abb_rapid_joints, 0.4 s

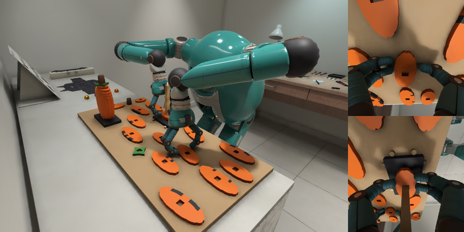R joints 108 46 -72 119 87 -76 -83, 399 26 845, 1 25 -97, -100 2 0, 35, tips 0 -28 130, 12 23 130, -12 25 131. L joints 116 74 -93 113 -91 81 -127, 490 249 821, 4 17 -98, -98 20 0, 49, tips 0 34 130, 12 -33 132, -12 -33 132. Torso joints 376. Base. Camera 853 632 1206, -57 -69 -44, -77 63 1
T_ROB_R: MoveAbsJ [108.2,46.5,-71.9,118.6,87.0,-75.9,-82.8], vmax, fine, tool0;
T_ROB_R: g_MoveTo 34.7;
T_ROB_R: Set_thumb [0.0,-27.9,130.1];
T_ROB_R: Set_index [11.5,22.6,130.3];
T_ROB_R: Set_middle [-11.5,25.2,130.9];
T_ROB_L: MoveAbsJ [115.6,73.6,-92.9,112.6,-91.0,81.1,-127.1], vmax, fine, tool0;
T_ROB_L: g_MoveTo 49.3;
T_ROB_L: Set_thumb [0.0,33.6,130.1];
T_ROB_L: Set_index [11.5,-32.9,131.6];
T_ROB_L: Set_middle [-11.5,-32.6,131.7];
Set_torso [376.3];
Set_base [0.0,0.0,0.0];

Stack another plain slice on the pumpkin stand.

T_ROB_R: MoveAbsJ [108.1,46.6,-72.0,118.7,87.1,-75.9,-82.8], vmax, fine, tool0;
T_ROB_R: g_MoveTo 33.0;
T_ROB_R: Set_thumb [0.0,-28.9,130.1];
T_ROB_R: Set_index [11.5,23.6,130.3];
T_ROB_R: Set_middle [-11.5,26.2,131.0];
T_ROB_L: MoveAbsJ [115.7,73.6,-92.9,112.7,-91.0,81.2,-127.1], vmax, fine, tool0;
T_ROB_L: g_MoveTo 40.3;
T_ROB_L: Set_thumb [0.0,29.6,129.1];
T_ROB_L: Set_index [11.5,-27.9,130.6];
T_ROB_L: Set_middle [-11.5,-27.6,130.8];
Set_base [-0.2,-0.1,0.0];
